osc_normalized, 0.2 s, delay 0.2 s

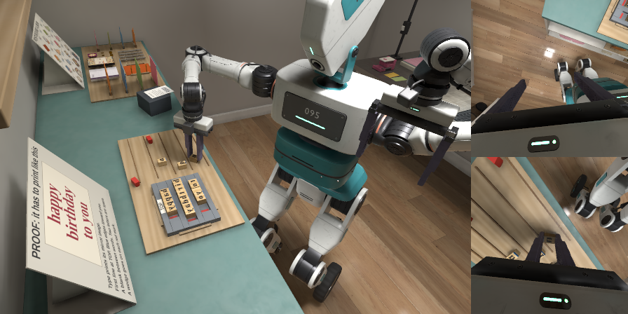R 304 -346 36, 0 0 -100, -29 96 0, 29. L 280 265 335, 0 0 -100, 0 -100 0, 128. Base. Camera 928 330 779, -61 -48 -63, -64 76 5

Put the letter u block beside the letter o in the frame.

[0.031, 0.045, 0.155, 0.000, -0.005, -0.134, 0.99, 0.000, 0.000, 0.000, 0.000, 0.000, 0.000, -1.00, 0.000, 0.000, 0.000]
